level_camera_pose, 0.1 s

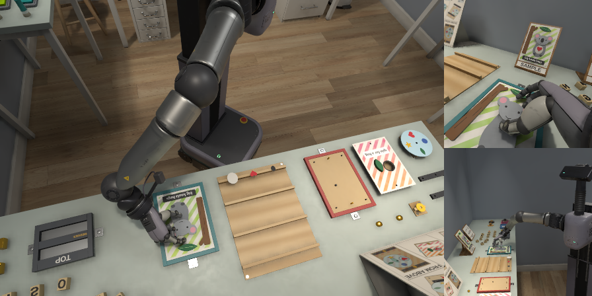R -73 698 136, 60 79 16, 25 0 -97, 34, tips 13 7 105, 12 71 106, 5 36 62, -8 34 55. Base. Camera 1526, 5 88 48, 100 -5 0
R482674284560579516525500403034t500500500i500500500m500500500r500500500 B500500500

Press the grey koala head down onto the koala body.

R481672289558578521525508403034
